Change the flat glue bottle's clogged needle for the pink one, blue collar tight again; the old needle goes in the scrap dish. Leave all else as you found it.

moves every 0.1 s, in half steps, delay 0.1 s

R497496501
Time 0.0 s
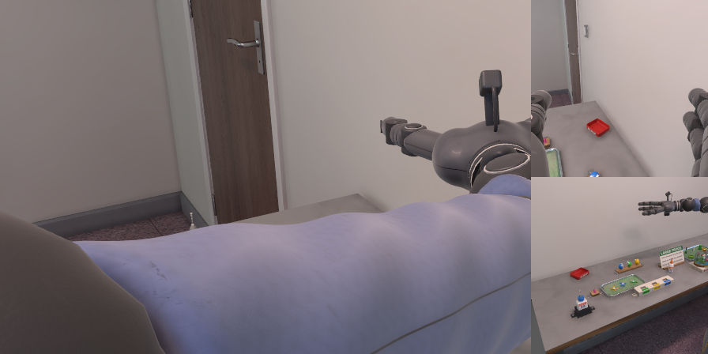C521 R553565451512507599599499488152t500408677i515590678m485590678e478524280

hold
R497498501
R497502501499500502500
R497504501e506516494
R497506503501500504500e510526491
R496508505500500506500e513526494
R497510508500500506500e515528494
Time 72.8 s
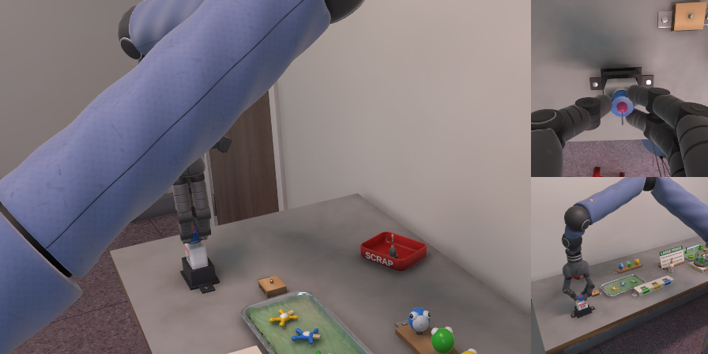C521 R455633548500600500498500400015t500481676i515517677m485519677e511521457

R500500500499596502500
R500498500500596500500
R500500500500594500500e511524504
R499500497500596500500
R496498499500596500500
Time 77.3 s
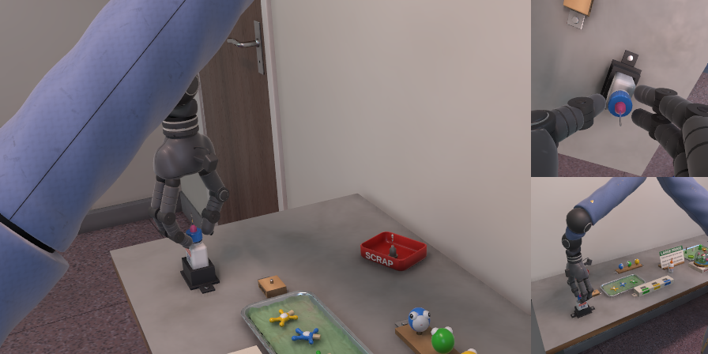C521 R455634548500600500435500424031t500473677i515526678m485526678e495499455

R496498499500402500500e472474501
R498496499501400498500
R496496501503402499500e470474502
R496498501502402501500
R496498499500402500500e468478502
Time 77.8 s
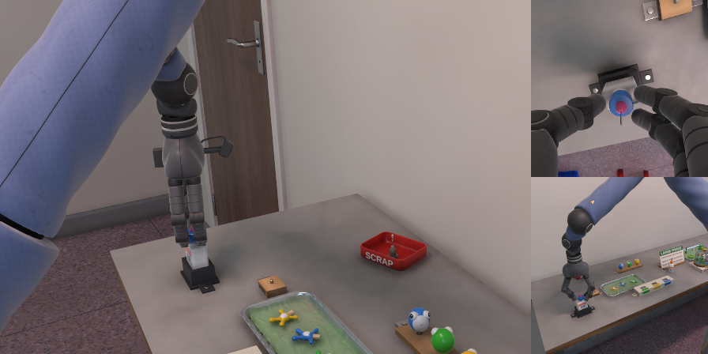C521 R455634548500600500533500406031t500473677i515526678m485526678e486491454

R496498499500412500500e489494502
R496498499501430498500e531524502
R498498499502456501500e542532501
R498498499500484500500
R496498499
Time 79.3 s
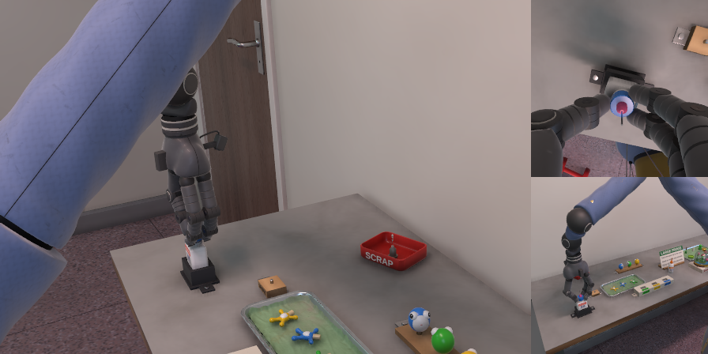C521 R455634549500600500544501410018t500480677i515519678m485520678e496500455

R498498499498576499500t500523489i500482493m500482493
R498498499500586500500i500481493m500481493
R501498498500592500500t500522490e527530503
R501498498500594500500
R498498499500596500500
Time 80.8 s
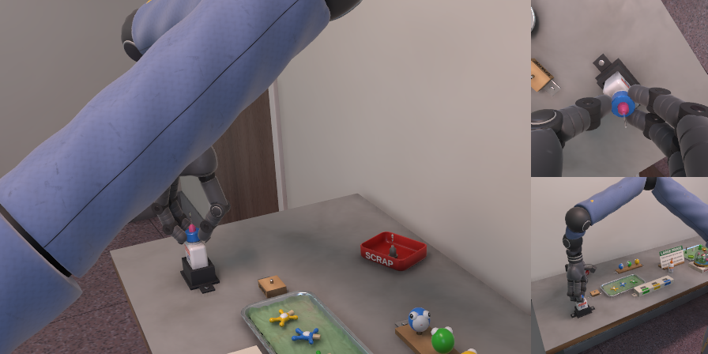C521 R455634548500600500421500562015t500481676i515519678m485519678e510519456

R496498499500594500500
R496498499500594500500e513526504
R496498499500596500500
R496498501500596500500e511524504
R496498501500586500500e502504501
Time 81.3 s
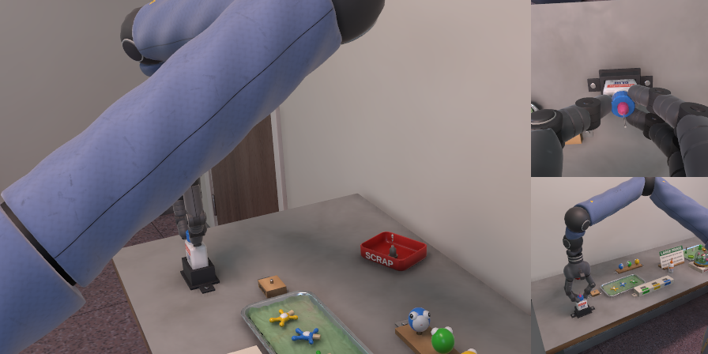C521 R455634547500600500492500600015t500481676i515519678m485519678e513525457

R496498499500572500500e486472497
R496498499500552500500e487472496
R497498501500524500500
hold
R498498499
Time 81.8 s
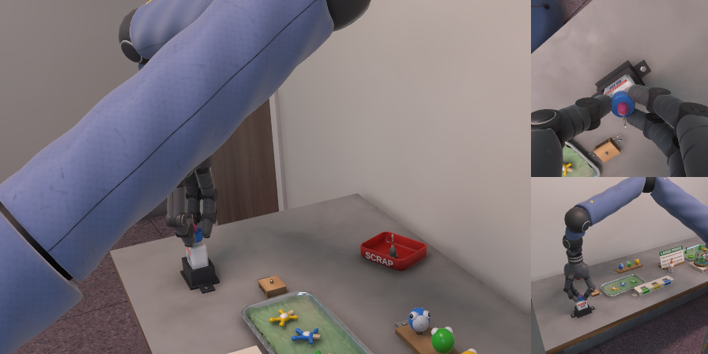C521 R455634548500600500531500595015t500481676i515519678m485519678e511520457

hold
hold
R497498501500498500500t500511496i500490497m500490497
R497498501500494500500t500501500i500499500m500499500
R496498499500488500500t500499500i500501500m500501500
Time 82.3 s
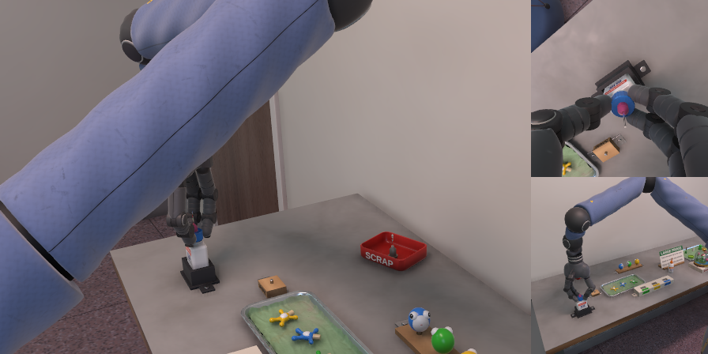C521 R455634548500600500527500596018t500479676i515519679m485519678e511520457

R496498499500482500500t500498500i500503500m500503500
R498498499500466500500t500497499i500504499m500504499e496492499
R498498499500450500500t500495500i500506500m500506500
R498498499500434500500t500495500
R498498499501420498500i500503500m500503500e489482496
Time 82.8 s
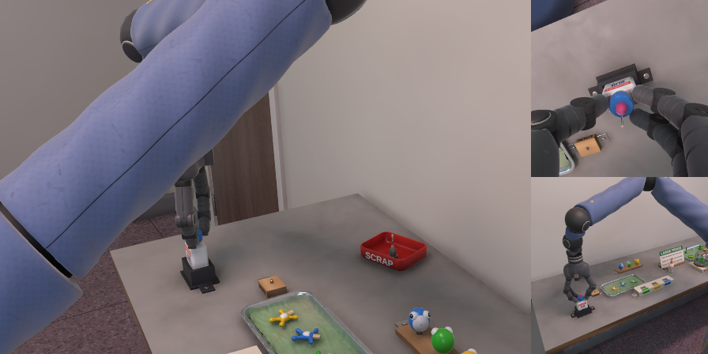C521 R455635547500600500489500599029t500474676i515525678m485525678e510518456

R498496499501412498500i500501500m500501500
R498496499500408500500e486478497
R499496502500406500500
R500498500500404500500e484476497
R498498499502404501500
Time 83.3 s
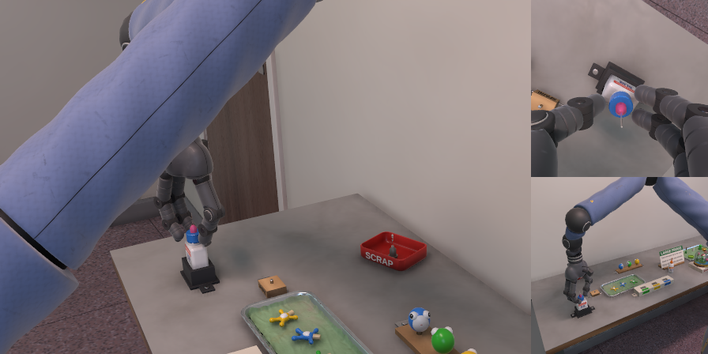C521 R455634548500600500416500554032t500472676i515526678m485526678e505511455

R497498501503404499500e482478498
R497498501501406498500
R497496501500406500500e478476501
R497498501500404500500
R497496501503406499500e478476501
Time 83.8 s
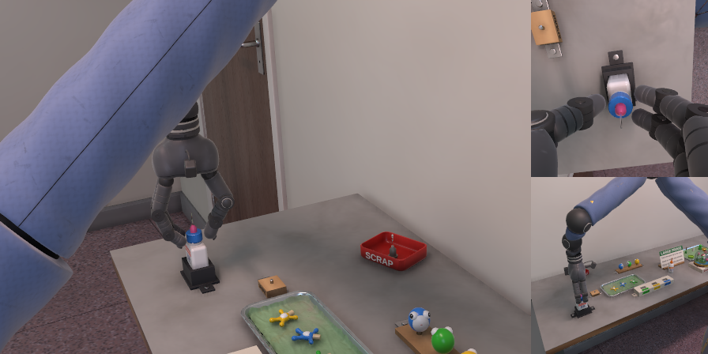C521 R455634548500600500406500465032t500472676i515526678m485526678e499503455

R496498501503406499500
R496496501500406500500e475476500
R496498501500404500500
R496498501500402500500e472476501
R496496499503400499500
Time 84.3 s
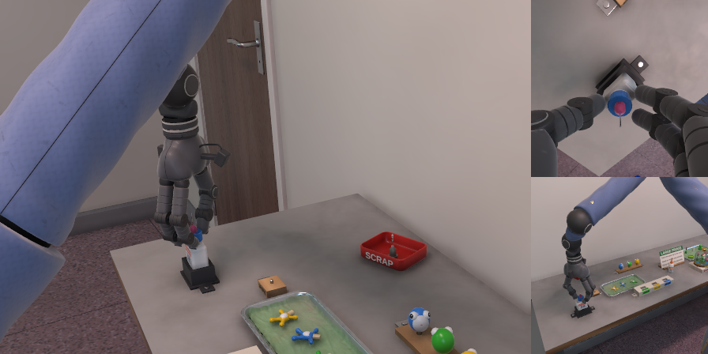C521 R455635548500600500472500404032t500472676i515526678m485526678e491496455

R496496499503400499500e470474501
R496498499500400500500
R496498501500402500500e466476506
R496498501502408501500e483488501
R496496499502426501500e523518499
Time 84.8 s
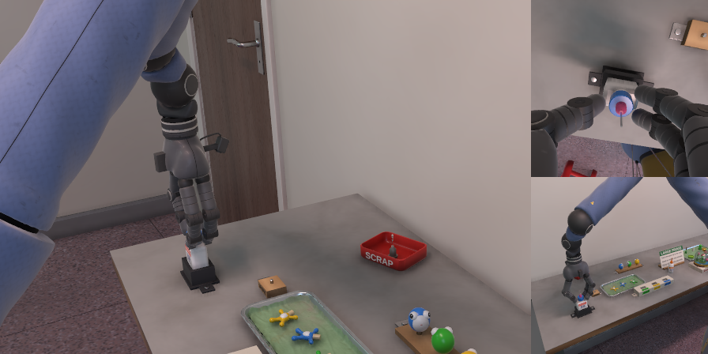C521 R454634549500600500561500421032t500472676i515526678m485526678e482489455

R499498497500450500500e542534501
R498500499500476500500
hold
hold
R496496499
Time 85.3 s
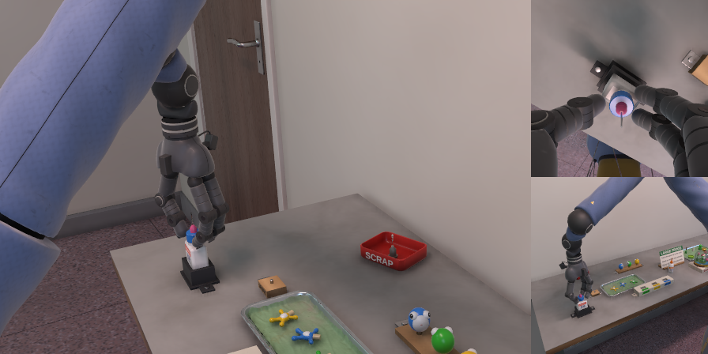C521 R454634548500600500578500438032t500472676i515526678m485526678e487492455

R498496499501504498500t500504500i500495500m500495500e508510503
R498496499501510498500e516516503
R497496501500514500500t500504500i500495500m500495500e526524505
R497496501500518500500t500504500i500495500m500495500e528528505
R498498499500524500500t500504500i500494500m500495500
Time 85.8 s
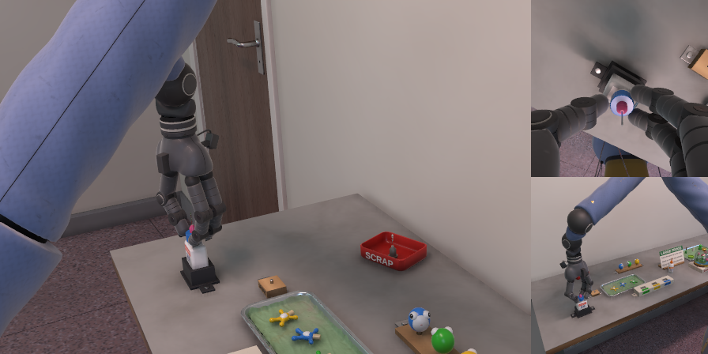C521 R455634548500600500571500430021t500477676i515521678m485521678e492496455

R497498501500532500500t500504500i500499500m500495500
R497498501500544500500t500511496i500491496m500492497
R497498501500558500500t500524489i500480492m500482492
R498498499498574499500t500535480i500471486m500472486
R500498500498586499500e521526507
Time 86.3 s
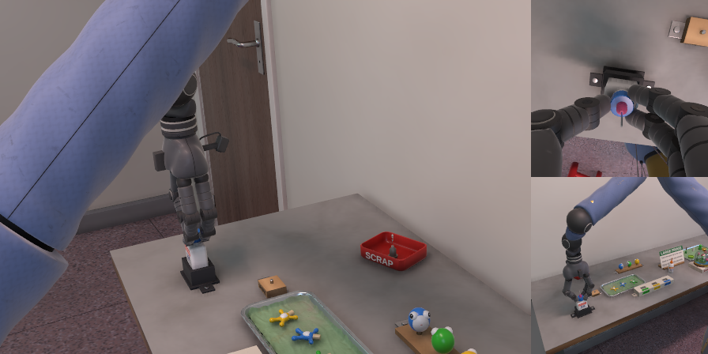C521 R455634548500600500529500404015t500481675i515518678m485518677e497502455

R499498502500594500500i500471487m500472487
R498498499500598500500t500533482
R499498497500598500500e524530504
R498498499500598500500
R498498499500598500500
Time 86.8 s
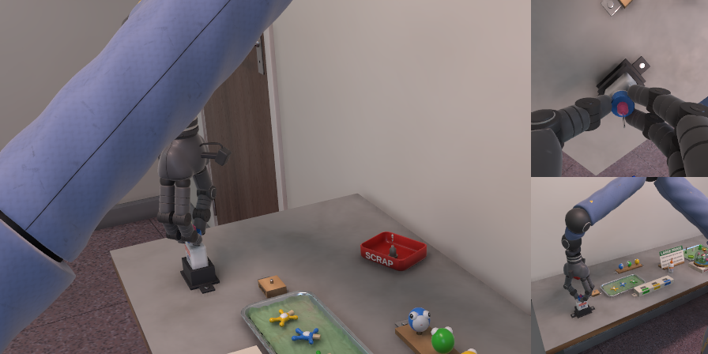C521 R455634548500600500434500425014t500481675i515518678m485518677e503509456

R500498500500598500500e520528503
R501498498500598500500
R499496497500598500500
R498498499500594500500e513524504
R498498499500582500500e501504503
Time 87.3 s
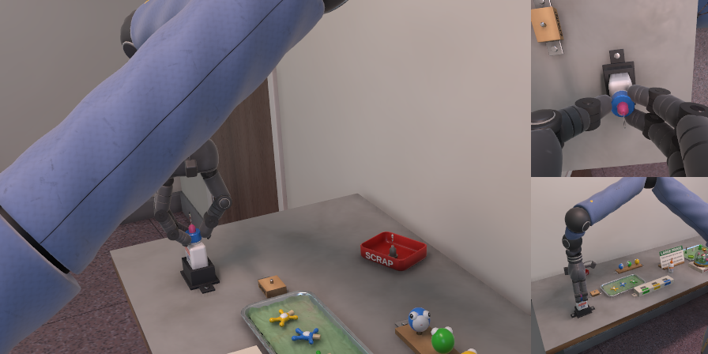C521 R456635548500600500400500499014t500481675i515518678m485518677e509516456

R496496499500568500500
R496496499500554500500
R498498499500544500500e506512502
R498498499500542500500t500531484i500472488m500473488
R496498499500540500500t500526487i500476490m500477490
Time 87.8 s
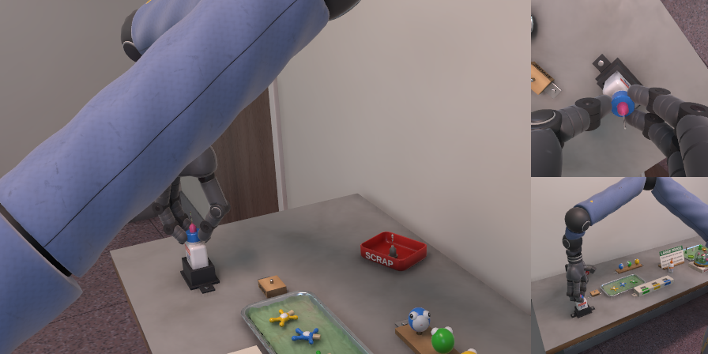C521 R455634548500600501415500553014t500481675i515518678m485518677e510518456

R498498499500540500500t500524489i500478491m500478491
R498498499500540500500t500528486i500475489m500476489
R498498499500540500500t500531483i500472487m500473487e499500502
R498498499500540500500t500533482i500471486m500472486e494490500
R496498499500530500500
